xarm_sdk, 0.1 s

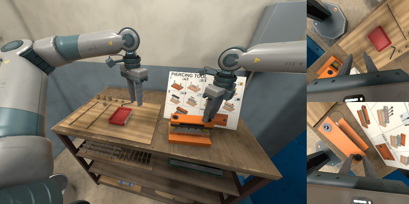R 563 -74 137, 0 0 -100, 79 -61 0, 39. L 499 267 185, 0 0 -100, 38 93 0, 42. Base. Head 22 33. Camera 138 36 461, 77 30 -55, 37 -93 0
right.set_servo_cartesian([562.8, -73.6, 136.7, -179.9, 0.0, 52.2])
right.set_gripper_position(262)
left.set_servo_cartesian([498.7, 267.4, 185.5, 180.0, 0.0, 157.8])
left.set_gripper_position(281)
base.move(0.0, 0.0, 0.0)
head.move(21.5, 33.4)

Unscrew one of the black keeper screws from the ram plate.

right.set_servo_cartesian([562.3, -74.2, 137.2, -179.9, 0.1, 12.7])
left.set_servo_cartesian([498.7, 267.3, 185.7, 180.0, 0.1, 157.8])
base.move(0.0, 0.1, 0.0)
head.move(21.3, 33.5)
